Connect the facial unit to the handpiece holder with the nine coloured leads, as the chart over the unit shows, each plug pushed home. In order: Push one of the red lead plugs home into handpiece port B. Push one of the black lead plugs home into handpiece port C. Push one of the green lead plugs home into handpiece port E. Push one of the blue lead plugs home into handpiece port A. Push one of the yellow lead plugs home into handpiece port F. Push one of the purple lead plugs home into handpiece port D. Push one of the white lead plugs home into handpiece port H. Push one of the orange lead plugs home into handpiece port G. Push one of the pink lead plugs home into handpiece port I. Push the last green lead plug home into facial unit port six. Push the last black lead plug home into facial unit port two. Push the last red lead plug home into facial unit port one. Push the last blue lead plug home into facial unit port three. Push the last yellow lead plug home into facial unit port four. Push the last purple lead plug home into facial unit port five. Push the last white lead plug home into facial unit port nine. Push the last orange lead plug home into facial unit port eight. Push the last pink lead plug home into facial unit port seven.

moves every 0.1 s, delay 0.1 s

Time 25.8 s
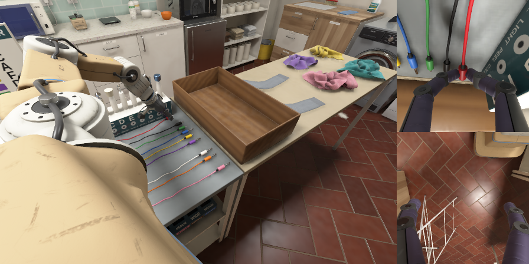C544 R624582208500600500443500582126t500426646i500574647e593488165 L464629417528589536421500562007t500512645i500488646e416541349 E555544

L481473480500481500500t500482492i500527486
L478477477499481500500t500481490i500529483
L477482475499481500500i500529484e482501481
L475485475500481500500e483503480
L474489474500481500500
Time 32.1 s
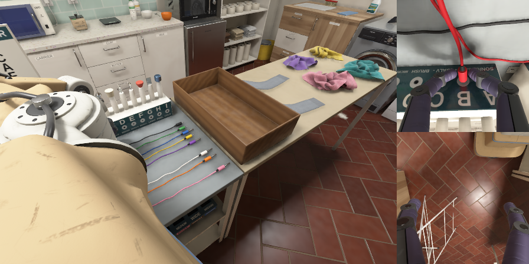C544 R625583208500600500443500582126t500426646i500574647e594488166 L405635387474589537417500444014t500515646i500485647e396542323 E555544

Lt500491497i500513495
Lt500483491i500526486
L499498500t500479489i500531482
L497499502501501500500t500482490i500528484
L495499505t500481491i500529485
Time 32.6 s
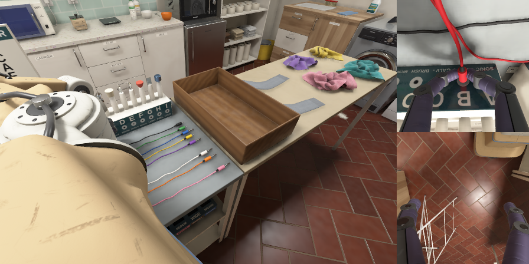C544 R625583208500600500443500582126t500426646i500574647e594488166 L405635387475589537417500444008t500512645i500488646e396542323 E555544

L494499508i500530484
L494499509t500480490i500531483
L494499508
L496499505
L499498501
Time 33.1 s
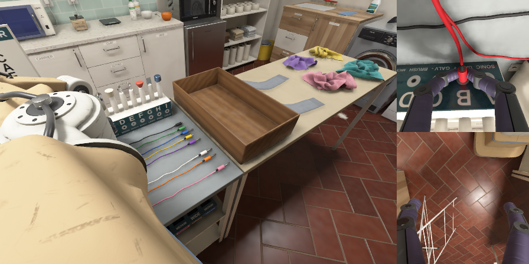C544 R624583208500600500443500582126t500426646i500574647e594488167 L404635389475589537417500445008t500512645i500488646e396542325 E555544

L500497499
L501497498500500500500
L501497497
Lt500481491i500530484
hold
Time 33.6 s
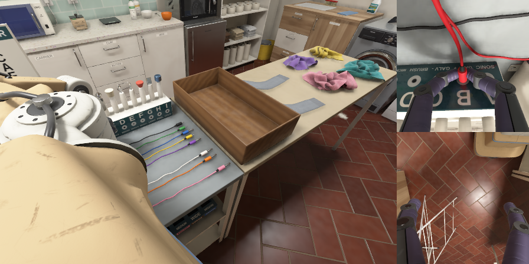C544 R625583208500600500443500582126t500426646i500574647e594488166 L405635388475589538417500444008t500512645i500488646e396542323 E555544

hold
Lt500481491i500528485
Lt500488495i500518492
L500498498t500498499i500503499
Lt500502500i500498500
Lt500504500i500497500
Lt500504500i500497500
hold
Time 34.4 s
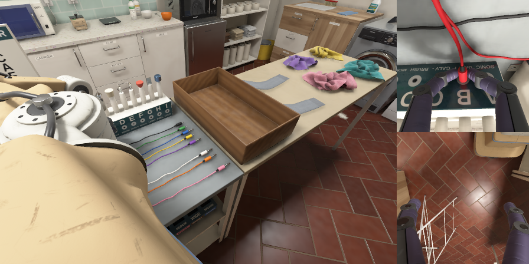C544 R625583208500600500443500582126t500426646i500574647e594488166 L405635388475589538417500444014t500516646i500485647e396542324 E555544

Lt500501500i500498500
Lt500501500i500498500
hold
L500498500
hold
hold
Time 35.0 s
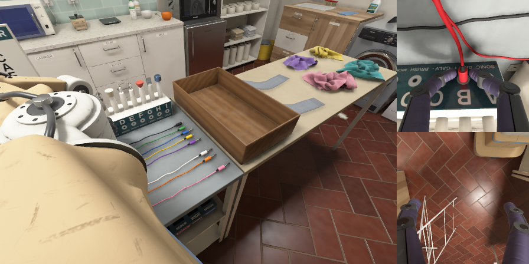C544 R625583208500600500443500582126t500426646i500574647e594488166 L405635388475589537417500444020t500518646i500482647e396542324 E555544

L502486498t500503500i500497499
L505474498500501500500
L513474500500507500500i500498500
L520481502500514500500e499496496
L525487504501517500500e499499498
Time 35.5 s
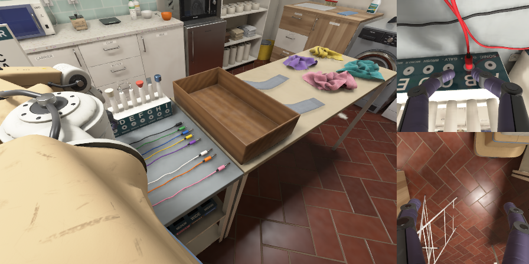C544 R625583208500600500443500582126t500426646i500574647e594488166 L410625389479589540411500454025t500521646i500480647e395538322 E555544

L527491507501518500500e501500502
L528494508500518500500e503500507
L528495509500518500500e504502507
L528497509500519500500
L527498509500518500500
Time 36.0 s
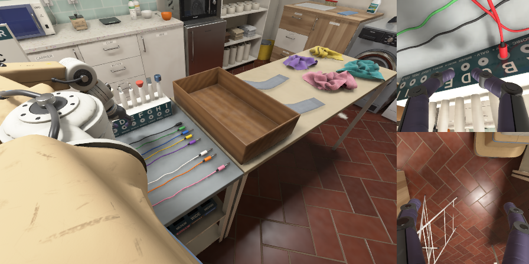C544 R625583208500600500443500582126t500426646i500574647e594488166 L426623394494589545401499487025t500521646i500480647e397539325 E555544

L526498510500518499500
L527498511500518499500
L527499511500518500500
L528500511501518500500
L527500511501518499500
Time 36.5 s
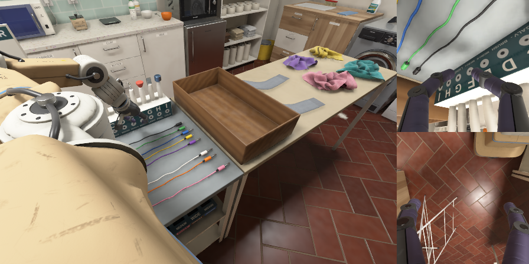C544 R624583208500600500443500582126t500426646i500574647e594488166 L442623401509589544402500521025t500521646i500480647e401539332 E555544

L526500511500518499500
L526501511500518500500e511504516
L526501512500518500500
L526501512500517500500
L526502512501517500500
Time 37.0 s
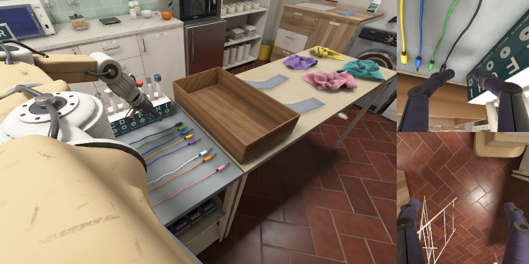C544 R624583208500600500443500582126t500426646i500574647e594488166 L457625407524589538415500553025t500521646i500480647e408540341 E555544

L526503512501518499500
L526505512500518499500
L525506513500518500500
L524507512500517500500
L518510508501512500500
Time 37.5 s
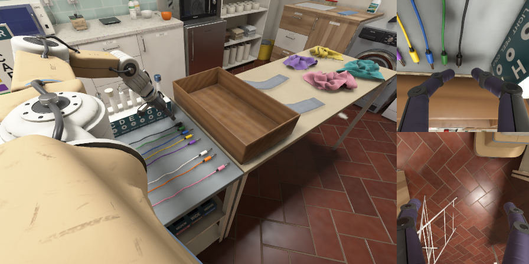C544 R624583208500600500443500582126t500426646i500574647e594488166 L471629415536589528438501578025t500521646i500480647e420541352 E555544

L512511505501507500500
L505506502
hold
hold
L500498498
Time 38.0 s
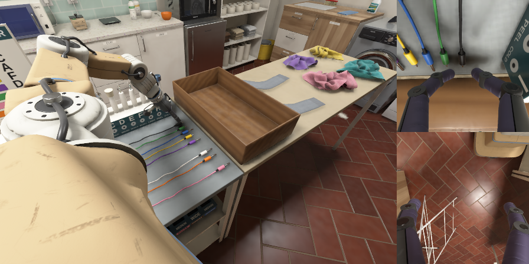C544 R624583208500600500443500582126t500426646i500574647e594488165 L475632416538589526443500582025t500521646i500480647e425542355 E555544

L501500499i500501500
L503508500t500496499i500507498
L504516501500499500500t500499500i500501500
L502517501t500495499i500507498
L501514499t500500501i500498501
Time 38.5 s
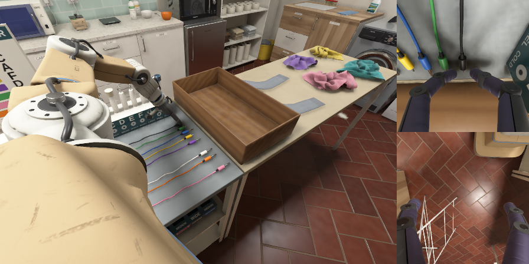C544 R624583208500600500443500582126t500426646i500574647e594488166 L476638417537589526442500582019t500519645i500483646e429544357 E555544

L500511498
L499508498
hold
L500501498t500501500
hold
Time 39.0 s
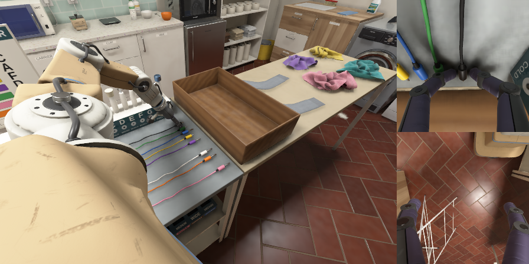C544 R624583208500600500443500582126t500426646i500574647e594488166 L476642417537589527442500582020t500519646i500483646e430545358 E555544

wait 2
Lt500496500i500504500
hold
Li500504500
Lt500496500i500504500
Lt500496500i500504500
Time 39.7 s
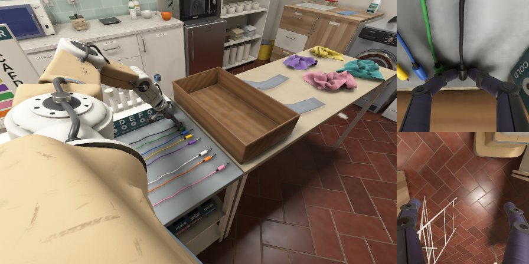C544 R624583208500600500443500582126t500426646i500574647e594488166 L476642418537589527442500582014t500516646i500486646e430545358 E555544

Lt500496500i500504500
Lt500497499i500504498
Lt500490496i500516493
Lt500482491i500526486
Lt500480490i500528484
